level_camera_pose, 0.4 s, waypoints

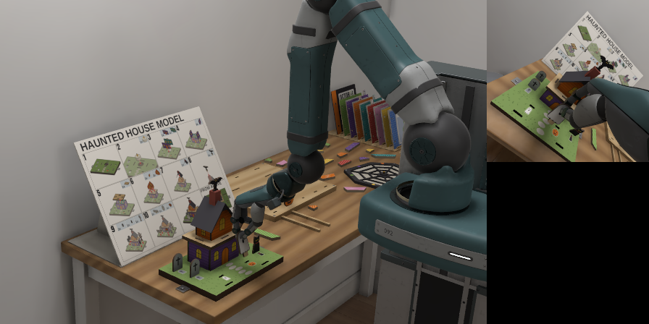R 34 718 1461, -6 100 5, -77 -8 63, 0, tips 21 55 118, 22 67 127, 5 37 70. Base. Camera 1620, 1 35 94, 100 -3 0
R509679615494600505423492563000t500500500i500500500m500500500 B500500500

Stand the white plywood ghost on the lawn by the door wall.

Rt500506497i499492498 B560500503
